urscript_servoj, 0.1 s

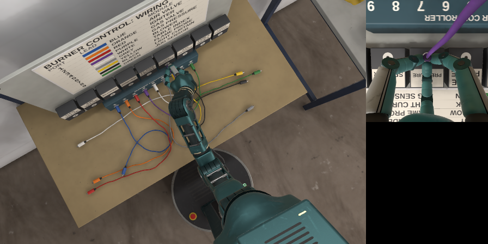R joints 2 10 108 -33 -82 -50, 599 -75 184, 86 0 -51, 25 87 43, 6, tips 0 -14 151, 13 8 152, -4 2 148. Torso joints 756. Base. Camera 269 62 1281, 11 -6 -99, -51 -86 0
servoj([0.0427, 0.1727, 1.8883, -0.5672, -1.4313, -0.8798])
rq_move(244)
set_thumb([0.000, -0.014, 0.151])
set_index([0.013, 0.008, 0.152])
set_middle([-0.004, 0.002, 0.148])
set_torso([0.756])
set_base([0.000, 0.000, 0.0000])

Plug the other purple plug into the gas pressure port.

servoj([0.0408, 0.1921, 1.8585, -0.5688, -1.4217, -0.8721])
rq_move(255)
set_thumb([0.000, -0.004, 0.146])
set_index([0.000, -0.003, 0.144])
set_middle([0.001, -0.001, 0.144])
set_base([0.000, 0.000, -0.0001])
